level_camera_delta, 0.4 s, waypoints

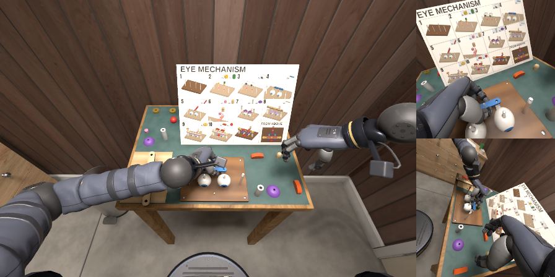R 249 439 263, 0 100 0, -87 0 50, 51, tips 15 14 124, 23 79 125, 7 80 125, -10 40 66, -21 40 59. L 26 559 306, 43 90 -1, -2 0 -100, 3, tips 15 -34 124, 16 -59 125, 6 -46 62, -10 -43 56, -22 -42 51. Base. Head 0 52. Camera 1472, 0 79 61, 100 0 0

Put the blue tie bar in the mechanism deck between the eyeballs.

R500500500500500500501t501500500i500500500m500500500r500500500l499500500 L500504502500496502497t501491497i501508497m500500500r500500500l501501500 B500500500 E500500
